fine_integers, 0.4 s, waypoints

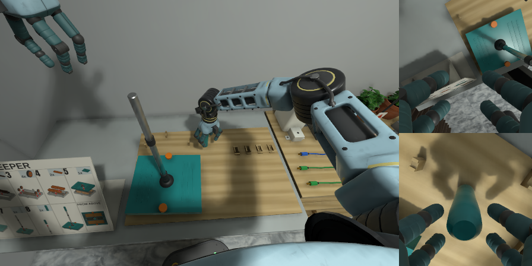R 539 -169 80, 0 1 -100, 32 -95 -1, 44, tips 19 -30 131, 19 31 131, -19 31 131, -19 -31 131. L 514 160 510, 0 0 -100, -63 -78 0, 34, tips 19 25 131, 19 -25 131, -19 -25 131, -19 25 131. Base. Camera 128 -20 685, 59 -16 -79, -26 -97 0
53860,-16943,8022,-30946,-5072,32,4437,1865,-3002,13085,1857,3055,13092,-1857,3114,13103,-1857,-3108,13102,51362,15975,50964,29611,-10457,27,3351,1889,2463,13080,1857,-2508,13103,-1857,-2505,13113,-1857,2476,13094,0,0,0

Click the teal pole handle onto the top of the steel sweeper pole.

53832,-16939,4167,-30956,-5077,-70,3018,1865,-2224,13087,1857,2295,13096,-1857,2355,13107,-1857,-2350,13106,51343,15971,50967,29611,-10456,25,3349,1842,2527,13043,1857,-2503,13109,-1857,-2455,13103,-1857,2412,13032,1,13,-4
